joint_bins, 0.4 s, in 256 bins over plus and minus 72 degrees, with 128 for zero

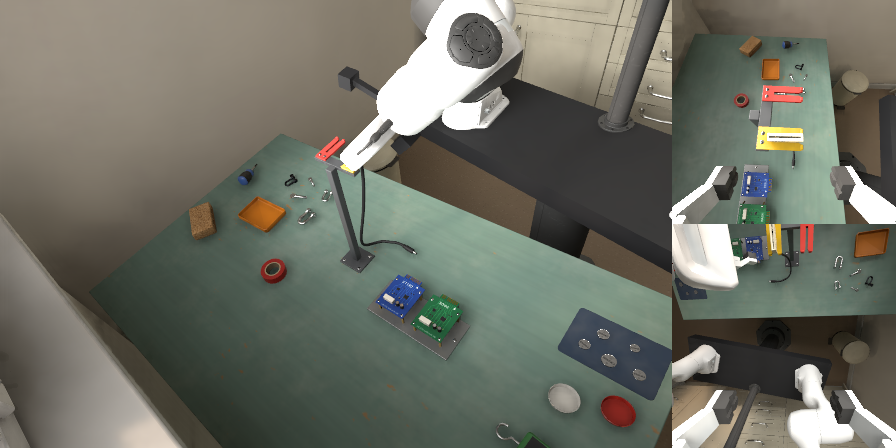R joints 18 -24 4 105 5 92 -167, 447 -177 536, 7 10 -99, 16 -98 -9, 80. L joints 80 19 -55 99 61 52 -77, 626 -65 366, 16 -66 -73, -97 -24 1, 80. Camera 962 443 837, -27 -62 -74, -78 59 -21

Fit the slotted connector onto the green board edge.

128 128 128 128 128 128 128 255 127 127 130 130 133 125 124 204
